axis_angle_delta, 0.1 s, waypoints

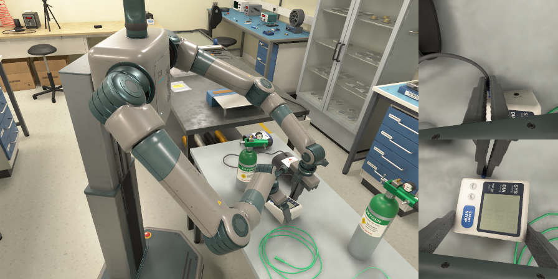R 591 0 32, 35 24 -91, 57 -82 0, 120. L 667 78 31, -6 9 -99, 57 -82 -11, 7. Base. Camera 358 -835 918, -7 82 -56, 99 11 4

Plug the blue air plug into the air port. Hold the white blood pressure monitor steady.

right position: 0.0 0.0 0.0; rotation: 0.49 -0.71 -0.51 0.7; gripper: 11.0
left position: -0.3 -0.1 -0.1; rotation: -0.48 -0.88 0.07 0.5; gripper: 0.0
base: 0.1 0.0 0.0
